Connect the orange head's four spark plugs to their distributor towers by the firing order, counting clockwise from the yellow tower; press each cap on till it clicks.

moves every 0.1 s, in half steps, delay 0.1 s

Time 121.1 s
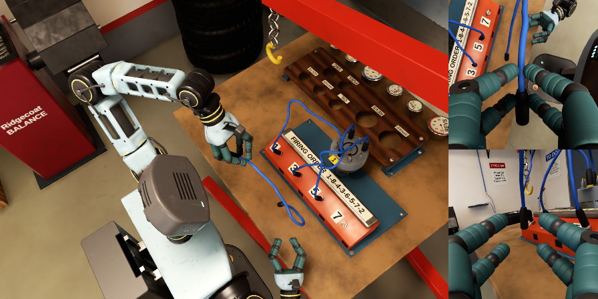C560 R512772323498471596599515507030t518477631i519523631m481523631r481477631e535733222 L484693357536588469434500425003t518507632i519488632m481486631r481511631e394660398

hold
hold
hold
R499500501
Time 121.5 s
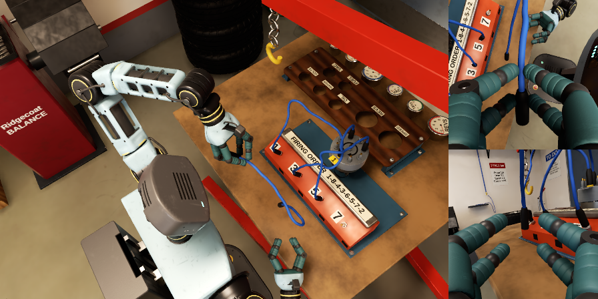C560 R512772323498471596599515507030t518477631i519523631m481523631r481477631e535733222 L484693357536588469434500425003t518507632i519488632m481486631r481511631e394660398

R499496516501500499500
R499492533503500497500
R501488554506502494500
R501482571507502496500
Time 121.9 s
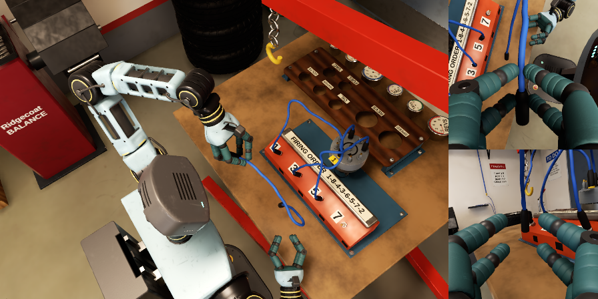C560 R513771327497470595599514507030t518477631i519523631m481523631r481477631e536734224 L484693357536588469434501425003t518507632i519488632m481486631r481511631e394660398

R499476588507502496500
R498470598
R496470585
R496476565
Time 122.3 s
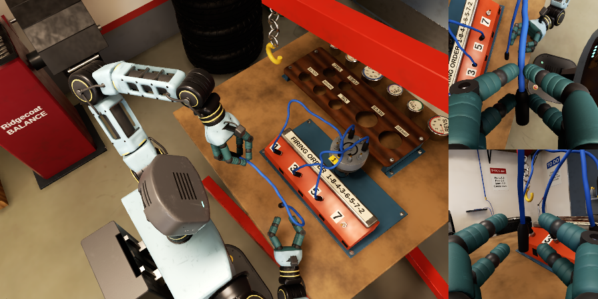C560 R513767342497467594599512507030t518477631i519523631m481523631r481477631e540739233 L484693357536588469434501425002t518507632i519488632m481486631r481511631e394660398

R495484540
R498490523
R499494510
hold
